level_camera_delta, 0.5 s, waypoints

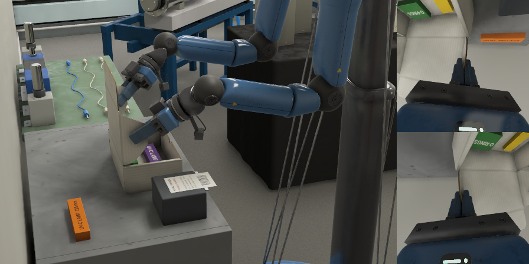R -244 637 1657, -62 58 -53, 66 0 -76, 7. L -168 636 1401, -82 57 9, -11 0 -99, 6. Base. Camera 1701, -1 41 91, 100 2 0

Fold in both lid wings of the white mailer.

R513504487496546509499 L505505517500456510498 B500500500
